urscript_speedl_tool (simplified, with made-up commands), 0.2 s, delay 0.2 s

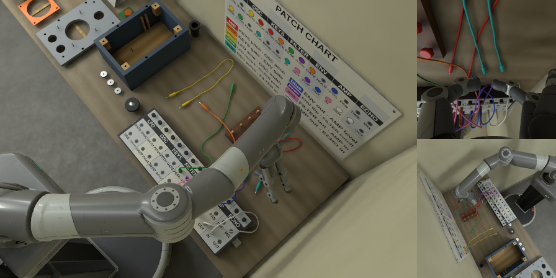R 123 1120 269, -19 93 -31, 68 -10 -73, 20, tips 0 -23 157, 30 125 157, 0 21 160, -30 121 160. Base. Camera 1184, -2 95 32, 100 2 0

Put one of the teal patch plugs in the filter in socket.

speedl(in_tool([0.001, -0.001, 0.001, 0.00, 0.00, 0.00]), a=5)
rq_move(221)
set_thumb([0.000, 0.000, 0.000])
set_index([0.000, 0.000, 0.000])
set_middle([0.000, 0.000, 0.000])
set_ring([0.000, 0.000, 0.000])
set_base([0.000, 0.000, 0.00])
